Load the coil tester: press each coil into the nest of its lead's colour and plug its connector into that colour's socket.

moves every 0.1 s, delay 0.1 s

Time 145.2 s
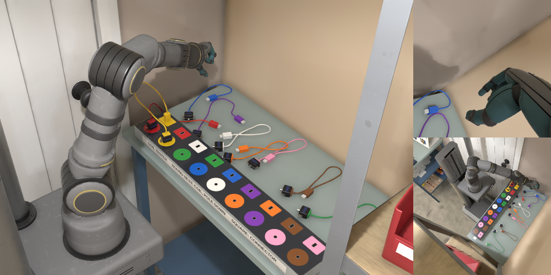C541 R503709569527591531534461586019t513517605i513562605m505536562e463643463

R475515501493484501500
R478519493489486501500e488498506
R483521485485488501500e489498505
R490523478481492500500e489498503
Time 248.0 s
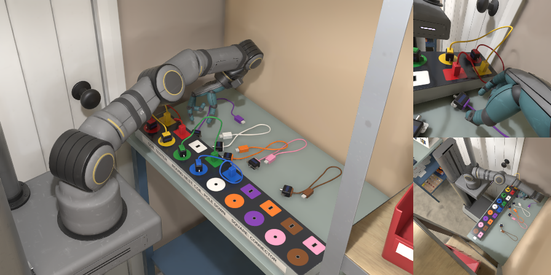C541 R499736546490591460403499522021t513516605i513563605m505536562e478680505

R494514486499508499500
R495515489499506499500
R497514492
R498511496
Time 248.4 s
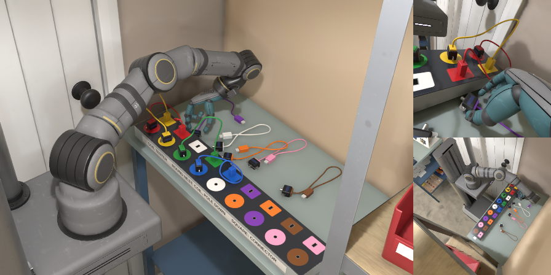C541 R497740542488591460404500530020t513516605i512562605m505536562e474674507

R500507498
R500504499
hold
hold
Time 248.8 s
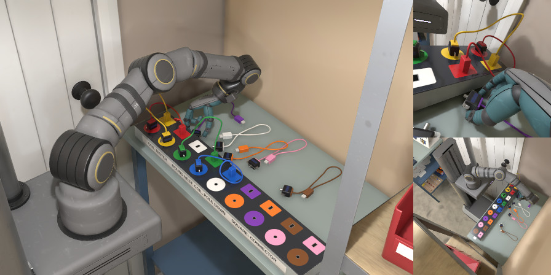C541 R497743541488591460405500530020t513516605i512562605m505536562e473674507

hold
Rt499504500i500497500
Rt499506500i500495500
Ri500495500
Rt499506500i500494500
Rt500506500i500494500
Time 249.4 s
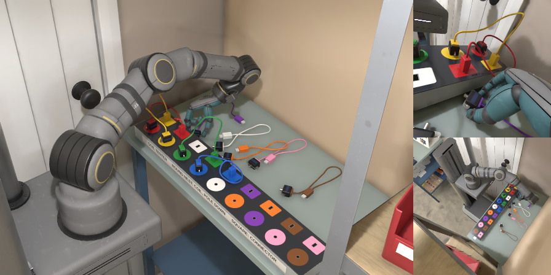C541 R497743541488591460405500530015t513520605i513559605m505536562e473674507

Ri501494500
Rt500505499i501496499
Rt500509497i501492497m500500498
Rt500512496i501490496m500500497
